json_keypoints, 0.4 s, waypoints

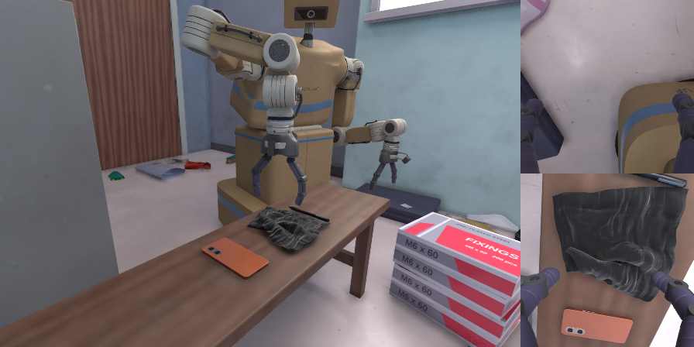R 492 -378 408, 0 0 -100, 90 44 0, 93, tips 0 -57 146, 0 53 147. L 341 280 272, -6 0 -100, 0 -100 0, 126, tips 0 75 146, 0 -74 147. Camera 980 -738 646, -81 51 -29, 53 85 1
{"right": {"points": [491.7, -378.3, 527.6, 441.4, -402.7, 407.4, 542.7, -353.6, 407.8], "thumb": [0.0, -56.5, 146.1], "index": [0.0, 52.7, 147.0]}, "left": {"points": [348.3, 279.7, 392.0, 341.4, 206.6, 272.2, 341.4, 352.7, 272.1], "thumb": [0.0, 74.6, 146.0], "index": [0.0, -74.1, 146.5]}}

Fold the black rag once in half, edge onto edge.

{"right": {"points": [480.8, -381.3, 520.7, 450.0, -409.2, 400.4, 512.4, -352.1, 401.0], "thumb": [0.0, -44.3, 146.1], "index": [0.0, 34.9, 146.9]}, "left": {"points": [348.2, 279.7, 391.9, 341.3, 206.7, 272.1, 341.4, 352.8, 272.1]}}
